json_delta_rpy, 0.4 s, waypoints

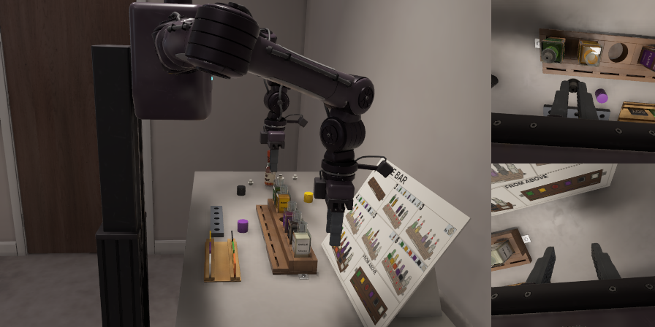R 387 -377 1057, 0 0 -100, -15 -99 0, 50. L 336 134 1047, 0 0 -100, 0 -100 0, 11. Base. Camera 137 -1172 1432, 8 96 -27, 100 -8 3

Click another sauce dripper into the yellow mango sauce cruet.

{"right": {"position": {"x": -0.1, "y": -0.4, "z": -0.3}, "rotation": {"roll": 0.0, "pitch": 0.0, "yaw": 0.1}}, "left": {"position": {"x": 29.5, "y": -28.9, "z": 16.7}, "rotation": {"roll": -0.1, "pitch": 0.1, "yaw": 0.0}, "grip": 0.00}, "base": {"forward": 0.1, "left": 0.0, "turn_left": 0.0}}
